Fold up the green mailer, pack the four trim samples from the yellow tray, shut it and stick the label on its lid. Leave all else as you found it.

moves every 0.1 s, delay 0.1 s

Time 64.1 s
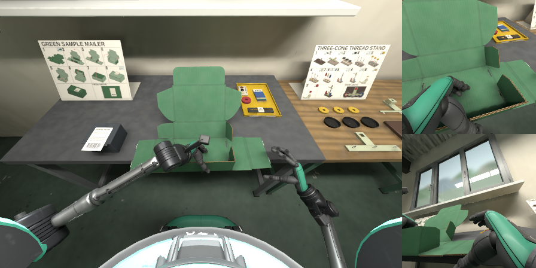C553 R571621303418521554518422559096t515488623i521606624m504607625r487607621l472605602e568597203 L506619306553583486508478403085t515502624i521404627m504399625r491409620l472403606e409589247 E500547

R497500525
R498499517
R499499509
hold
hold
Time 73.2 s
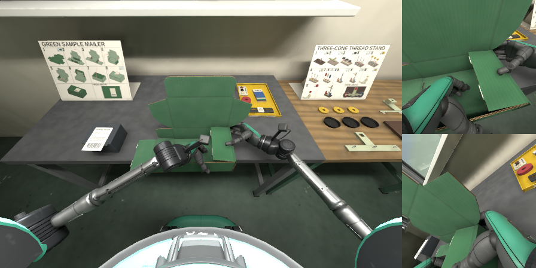C553 R527608331401514495496509599096t518489622i521605624m504607625r488607621l472602603e599588229 L506619306553583485508478403086t514502624i521404627m504399625r491410620l472403606e409589247 E500547

Rt489505500i500501500
Rl500502499
Rt489505500
Rt489505500
Rt488505500i500499500
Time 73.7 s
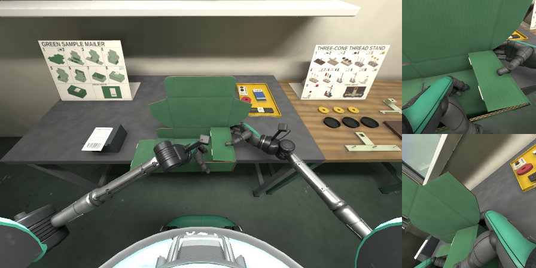C553 R527608331401514495496510599096t517489622i521606624m504607625r488607621l472604603e599588229 L506619306553583485508478403086t514502624i521404627m504399625r491410620l472403606e409589247 E500547

hold
hold
hold
hold
hold
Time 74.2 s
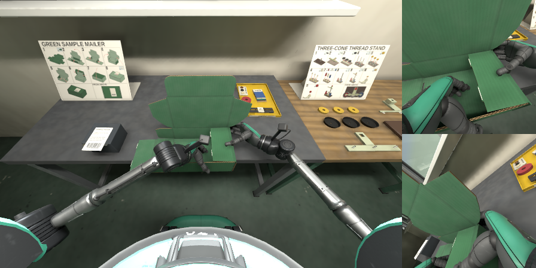C553 R527608331401514495497510599096t515489622i521605624m504607625r488607621l472604602e599588229 L506619306553583485508478403086t514502624i521404627m504399625r491410620l472403606e409589247 E500547

hold
Ri500499500
Ri500498500
Ri500496501
Ri499494502
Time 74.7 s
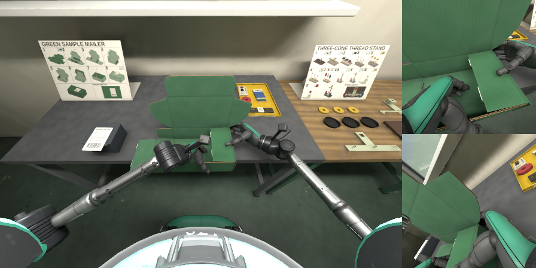C553 R527608331401514495497510599096t515489622i521604624m504607625r488607621l472604602e599588229 L506619306553583485508478403086t514502624i521404627m504399625r491410620l472403606e409589247 E500547

Ri499493502
Ri499493502
Ri500496501
Ri500497501
Ri501499500
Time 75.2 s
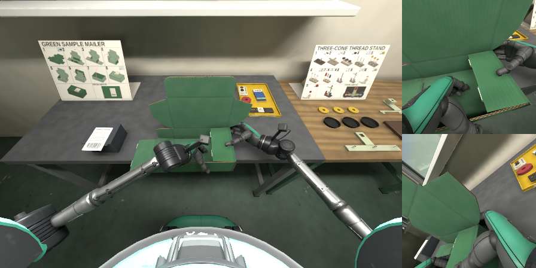C553 R527608331401514495497510599096t515489622i520596627m504607625r488607621l472604602e599588229 L506619306553583485508478403086t514502624i521404627m504399625r491410620l472403606e409589247 E500547

Rt491505500
Ri501501500
Ri500503499 Lr498494501
Rt491504500 L501503496496502499500t501500500m500499500r498493501l500499500
L500494493496505499500t501505500i500493498m500497500r498489501l500496498
L499486492497507499500t501509499i500491497m500495500r498487501l500493496
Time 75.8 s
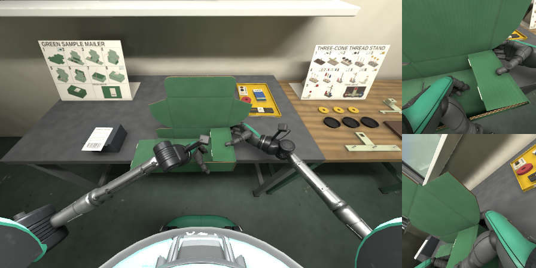C553 R527608331401514495497510599096t515489622i521597626m504607625r488607621l472604602e599588229 L506619305553583484507477403086t515502624i521403627m504399625r490407621l472403606e409589247 E500547

Ri500502500 L499479494498506499500t500509499m500495500r498492500
Ri500506499 L499476497499504500500r499494500
Rt492505500i500507498 L500475500499502500500
Ri500505499 L500475502l499496498
Ri500504499 L500476503t500499500i500498499m500502500r500501500l500502501
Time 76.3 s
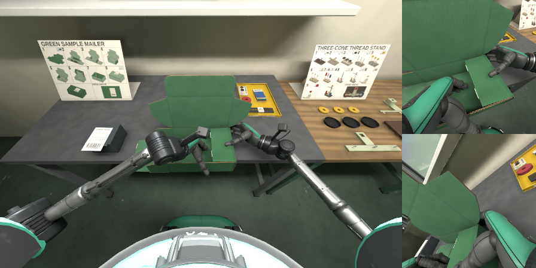C553 R527608331401514495497510599096t514490623i521604624m504607625r488607621l472604602e599588229 L506608303552583478500475403096t515512623i521399626m504394625r488394622l473399604e407587250 E500547

L500479509503501503500t500494501i500503499m500507500r500507500l500507504
Rt493503500 L500484517508501508500t500489501i500508499m500513500r500512500l500509504
L500487524511502512500t500485501i500508499m500513500r499512500l500508504
Rt494503500 L501489526512502513500t500487500i500510499m500512500r499512500l500509502e511492526
Ri500499500 L509491522512502510500t500488500i500513500m500512500r500512500l500512501
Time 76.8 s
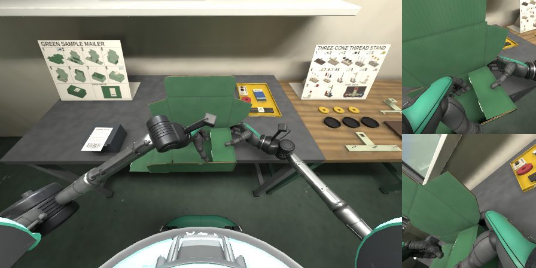C553 R527608331401514495497510599096t515489622i521607624m504607625r488607621l472604602e599588229 L505599310542590487500485401076t515499624i521408625m504407625r487406622l473409609e411585258 E500547

R500503501t494504500 L519494516513501508500t500487500i500513500m500512500r500512500l500511500
L525503509510500504500t500494500i500506500m500511500r500511500l500504500
Rt495503500 L523513505507499502500t500496500i500505500m500505500r500505500l500501500
L515520502t500497500m500504500r500504500
Ri501505498 L506520501501499500500l500501500
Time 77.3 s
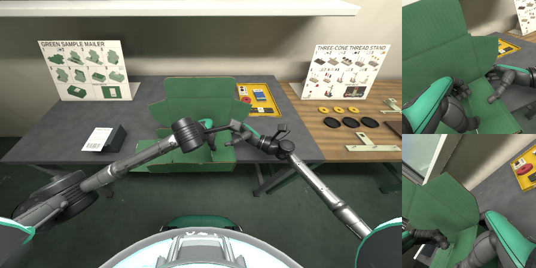C553 R527608331401514495497509599096t516490623i521602625m504607625r488607621l472604602e598588229 L514601317533594502500502400050t515486624i520422625m504422625r487422622l473420609e420585266 E500547

R500499504503500501500 L500514500t500497500m500501500
R501494507506499504500t495503500i501506498 L499507500t501489499i500506500m500503500
R509491509507499504500i500506498 Lt501483497i500509499m500505499
R519490509507500502500i500504499 Lt500501500i501499500m499500500
R531491507507503497500t502498501i500499500 L501503499
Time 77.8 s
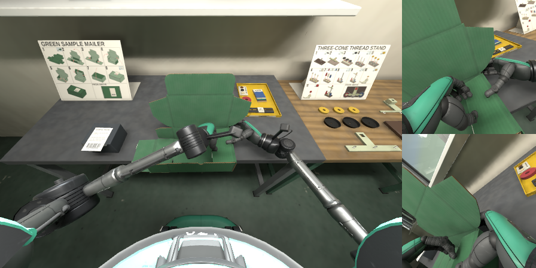C553 R530605333401511495495501600096t511492622i521608623m504607625r488607621l472604602e596590229 L515606317533594502501502400030t516473623i521429625m505426624r487423622l472421609e421586264 E500547

R538493504506504493500t504496501e516490493 L501505499500499500500m499496501
R531500501505503489500 L501507499
R517508500505501486500t502498500 L501508500500498500500m500497501
R505515499506499484500 L502508501t500502500m500498501
R501517499506498484500t500502500i500496501m500498500r500498500l500499500 L502508500t500503500m500500501
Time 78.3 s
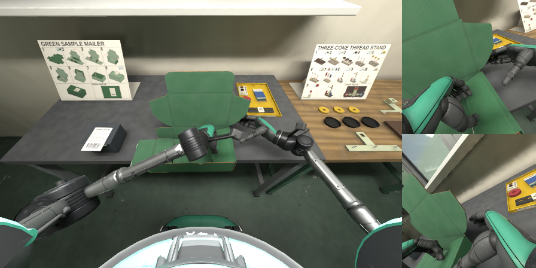C553 R542606334404527501499493600096t515488623i521606624m504607625r488607621l472604602e601586228 L515608316533594503503502400043t515481624i521424625m504423625r487423622l472421609e422587264 E500547

R495518497504499487500t500501501i499495502m500499501r500495500l500497502 L502508500500499499500m500501500
R488520494500501492500t500504501i500497501m500495500r500496500 L503507500
R484519492497501496500i500498501 L503507500500498500500t499502501e502500500
R485515493496502499500i500499500 L503507499t498502501
R490509496 L502506500
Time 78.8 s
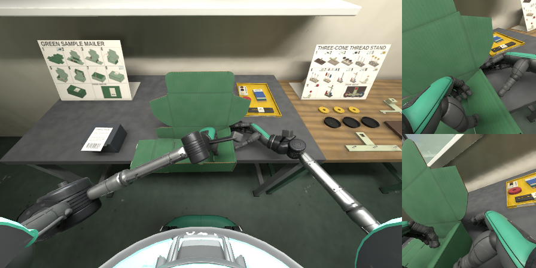C553 R538616332409542501497492600094t515492624i521600626m504602625r488602621l472601604e603585227 L517612317533594503505502400044t516482624i521424625m504423626r487423622l472421609e423588263 E500547

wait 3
Lt500501500
hold
hold
R500499500499500500500
Lt501500500
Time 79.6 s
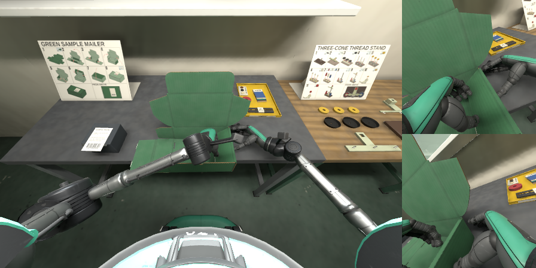C553 R536618331409542501498493600092t515492624i521597627m504601625r488602621l472601604e602586227 L517613317533594503505502400045t514484625i521424625m504423626r487423622l472421609e423588263 E500547

R499499500
hold
Lt501500499
hold
L503505500500499500500
Rt501500500 L507511500499497499500t501499500
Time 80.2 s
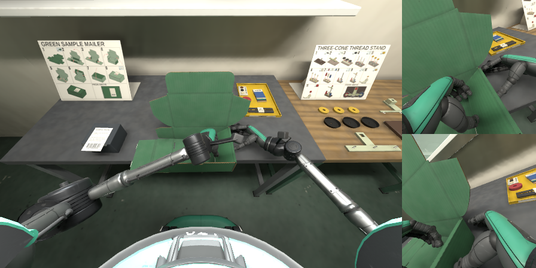C553 R536617331409542501498494600092t514492624i521597627m504601625r488602621l472601604e602585227 L517613317533594503505502400045t515484624i521424625m504423626r487423622l472421609e423588263 E500547

R499500500 L512515500499497499500
R498500500 L514516500499497499500
R497500500t502500500 L516514500t501498501
R496500500 L517512500500498500500
R496500500 L515507500
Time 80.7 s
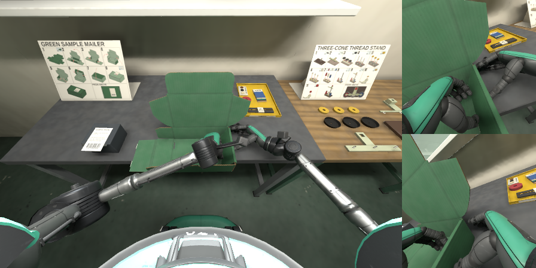C553 R536617331409542500498494600093t514492624i521597627m504601625r488602621l472601604e602585227 L522619317534594503509500400045t515483624i521424625m504423626r487423622l472421609e428591262 E500547

R496500500 L511503499i499500501
R494501499500500500500t504502501 L511502499
R493502499t505503501 L512503499500500499500t506500500i501499501
R493502499t507504502 L512503499t507500500
R492502498500501500500 L511503499t508500500
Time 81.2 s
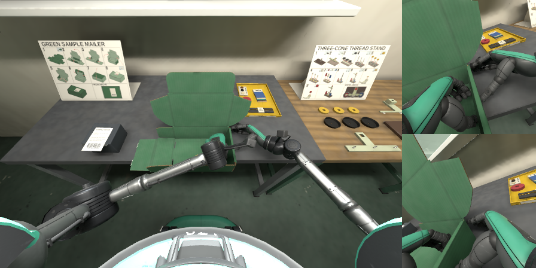C553 R535617332410543499496494600095t512490623i521597627m504601625r488602621l472601604e602586229 L527620317534594505511501401043t511482624i519424626m504423626r487423622l472421609e434592262 E500547

R492501499t507505502 L510501500t508500500i502500500e507499505
R492501499t507506502 L511500500i503500500
R494502499t508506502 L510502499t509500501
R495502498t510508502 L508504499t511500501i503499500
R496503498t511509503 L506507499t512500501i503499500
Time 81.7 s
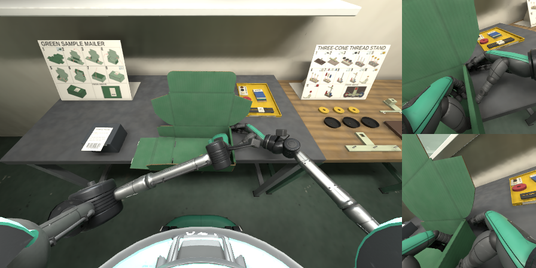C553 R535617332410543498495494600096t511488623i521597627m504601625r488602621l472601604e603585229 L529621317533594504512500401044t510483624i519424625m504423626r487423622l472421609e436591263 E500547

R497502498t512510503 L505510499t513500501i504499501
R498502499 L503509498t514500501i504499501
R499502499t512510503 L501507498t514500500
Rt512509503 L501507498t514500500i502499500
R498501500t512509502 Lt513501500r499499501
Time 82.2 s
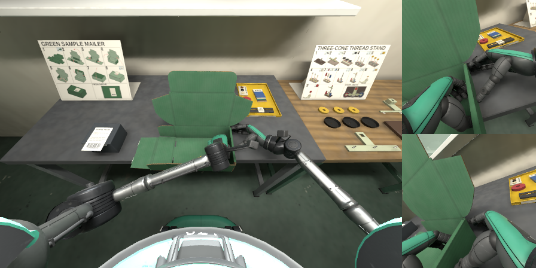C553 R536617332410543498495493600093t513491624i521597627m504601625r488602621l472601604e603585229 L529622317534594505511501401044t513482624i522424626m504423626r489424621l472421609e435592263 E500547

Lt513501500r498499501
Rt510508502
Rt511507502 Lt513501500i500500499
R499498501t509508502 Lr497498501
R505495501498505501500 Li499500500
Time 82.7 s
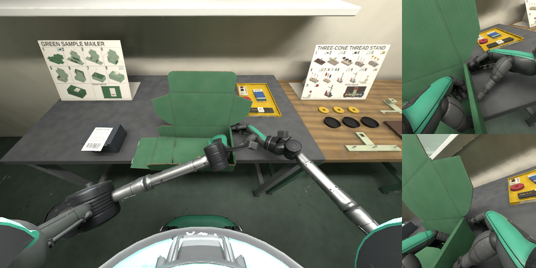C553 R536617332410543499495493600092t516492624i521597627m504601625r488602621l472601604e602585228 L529623317533594505510502401044t514482624i523423625m504423626r489424621l472421609e434592263 E500547

R512488502496508501500e517485495 Lt513501500r497498502
R512477502495509500500e525476497 L501506498
R507469502495508500500t504503501e528472501 Lt512502500i499501500r497497502
R496468501t501500500e522475505 Lt510502500
R487476500t498497499 Lt509502500r496496502
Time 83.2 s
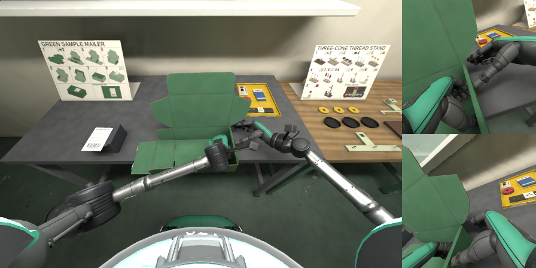C553 R540609332410543506505498600085t523499626i521597627m504601625r488602621l472601604e610578227 L529623317534594506510502401044t518482624i521423625m504423625r488425621l472421609e435592263 E500547

R485490501t493494498 Lt508503500r496495502
R487503500t492494498i501504498 Lt507503501
R492509500i501505498 Lt506503501r497493502
R497511500i501505498 Lt505503501
R500511500t499499500i501506497 Lt504504500r497492502
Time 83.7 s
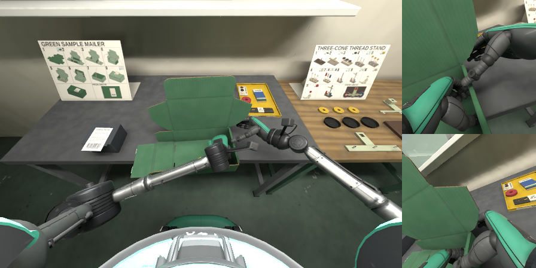C553 R535605333410542506507499600092t516493624i521598626m504601625r488602621l472601604e613575230 L529622317534594506510502401043t519482625i521424625m504423625r487426621l472421609e435592263 E500547

R500511500i501506497 Lt503504500
R500511500i501506497 Lt503504500r497491502
R500511500t494500500i501506497 Lt502504500
Rt491500500i500502499 Lt502504500r498491502
Rt488500499i499501499 Lt501504500
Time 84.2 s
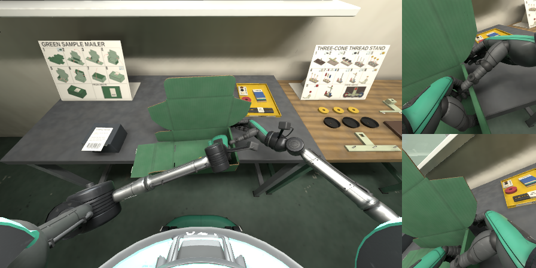C553 R535609333409542506507500600095t524492624i522601626m504601625r488602621l472601604e611577229 L529622317534594506510502401044t518483625i521424625m504423625r487425621l472421609e435592263 E500547

Rt486501499i499500499 Lr498491502
Rt484500499 Lt500502500
Rt482500499 Lt499501500r498490502
Rt481500499
Rt479501499 Lt499500500r499490502
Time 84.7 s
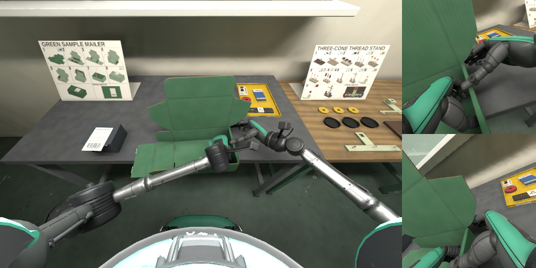C553 R535609333409542506507501600092t524492624i520597627m504601625r488602621l472601604e611577230 L529622317534594506511502401046t517485625i521423625m504423625r487424621l472421609e435592263 E500547

R499503500501499499500t477501498 Lt498499500i501501501
R499499501501498499500t476502498 Lt498498500
R500496501502497499500 L499505502i501501500
R500493501502496499500t478501497i501506498 L499502502
R501491501502496499500t480501497i502506498 L500499502
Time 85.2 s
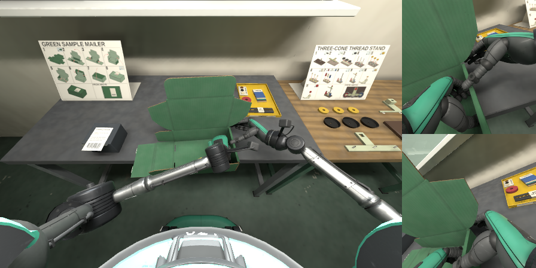C553 R534607333409542504505501600092t515493624i520598627m504601625r488602621l472601604e612576231 L529622317534594505511502401045t515483625i521424626m504423625r488423621l472421609e435592263 E500547

R502490502502496499500i502506497 L500497501
R511493502t488500497i502506497 L499497501r499496501
R522499502t493501499i501506497 Li499499500
R523513501t497501500i501505497 Lr500501501
R514527501501499500500t500501500i500506496 Lr500505499
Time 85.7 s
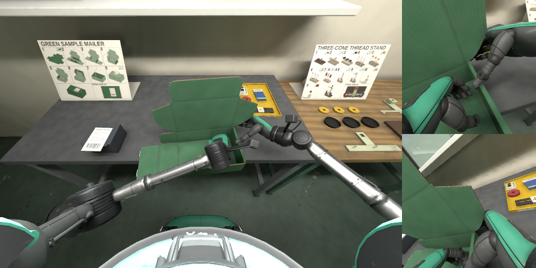C553 R538604333409542501501501600094t502492622i522601626m504601625r488602621l472601604e612575230 L529621317534594504511501401044t515483625i522424626m504423625r486415624l472421609e435592262 E500547

R502532499502496500500t498502500i500507496 Lr501507498
R495531498505493499500t492502500i500503498 Lr501507498
R491527497506492499500t482503499i499498501
R490524497507493499500i499495503
R489521496t473504501
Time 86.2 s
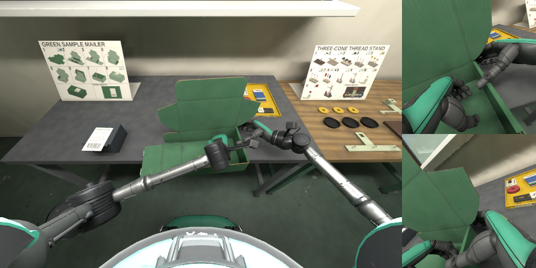C553 R540612334409541496495498600096t535490623i522606623m504601625r488602621l472601604e606582231 L529621317534594504511501401044t515483625i521424626m504423625r487423622l472421609e435592263 E500547

R488518495t467503501i500497501
R487517495t462504501
R487516495t459505501
R487516495t456507500 L500500502500501500500
R490516495506502499500 L500500503500502500500
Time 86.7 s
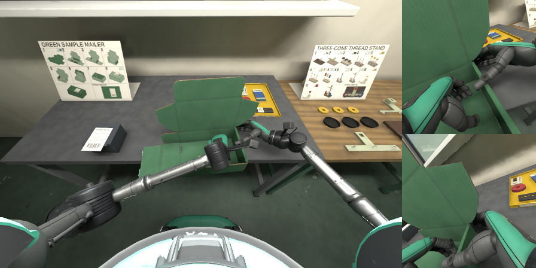C553 R538613333409541492491498600096t540489621i521601625m504601625r488602621l472601604e604583233 L529621317534594504511501401044t515483625i521424626m504423625r487423622l472421609e435592263 E500547

R493516497506504499500t457508500 L499500503500503500500
R494517497506504499500t458509500 L499500504499504500500
R494518497506504498500t458510499 L500500504499504500500
R495518497506504498500t459512500 L500501504500503500500
R494518497506503499500 L500501503500502500500
